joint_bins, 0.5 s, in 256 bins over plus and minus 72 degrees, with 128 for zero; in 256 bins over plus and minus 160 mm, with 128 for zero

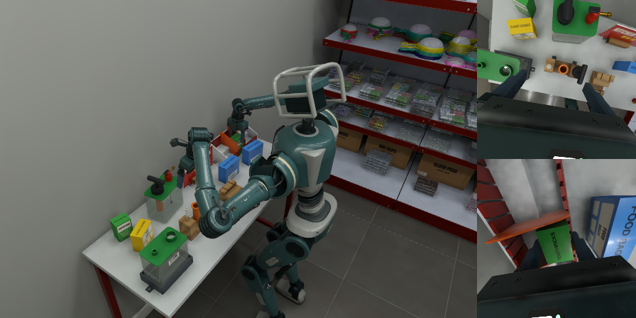R joints 84 47 -92 90 -94 84 -46, 505 -249 95, 0 0 -100, -100 1 0, 56. L joints 153 87 -117 128 -75 106 -137, 324 361 323, 26 0 -97, 1 -100 0, 110. Torso joints 403. Base. Camera -365 1116 1170, 42 -68 -60, -84 -55 3

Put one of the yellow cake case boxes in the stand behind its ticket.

138 129 133 130 135 140 128 130 128 128 128 128 128 128 128 255 128 128 128 128
